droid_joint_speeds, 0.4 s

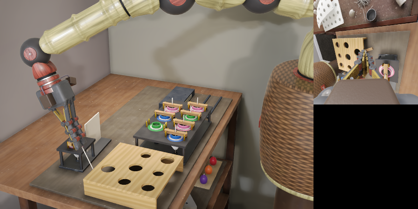R joints -26 78 2 38 13 85 -67, 668 380 139, -43 4 -90, 90 0 -43, 1. Torso joints 420. Base. Camera 89 1158 687, 36 -84 -41, -92 -39 0

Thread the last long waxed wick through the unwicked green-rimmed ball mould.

[0.01, 0.00, 0.06, 0.05, 0.02, -0.10, -0.04, 1.00, 0.000, 0.000, 0.000, 0.000]
